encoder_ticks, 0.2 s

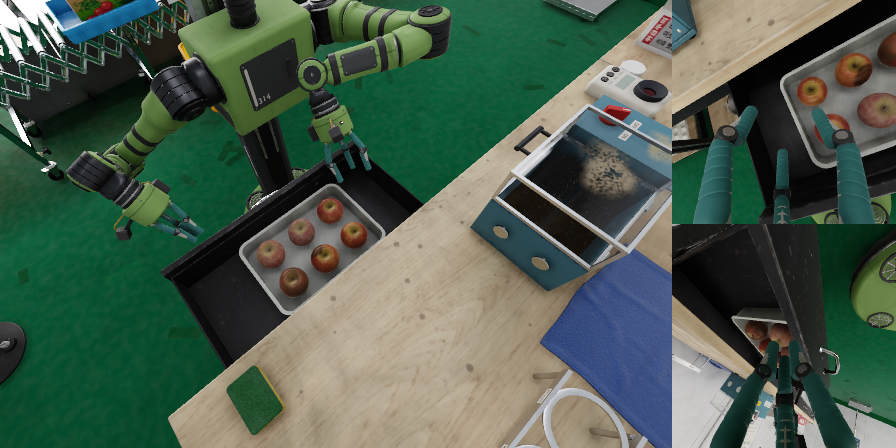R joints -36 40 72 140 -86 98 82, 282 -379 904, 53 30 -80, -78 -21 -59, 15. L joints 101 19 -90 133 -118 99 112, 418 7 945, 65 -4 -76, -3 -100 3, 70. Torso joints 622. Camera 766 -309 1554, -38 27 -88, 65 76 -4
1638,2504,2866,3646,1070,3164,2977,15,3201,2259,1022,3566,707,3180,3323,70,622

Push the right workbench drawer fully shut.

1569,2399,2904,3605,1137,3175,2913,15,3200,2258,1021,3565,704,3179,3322,70,622
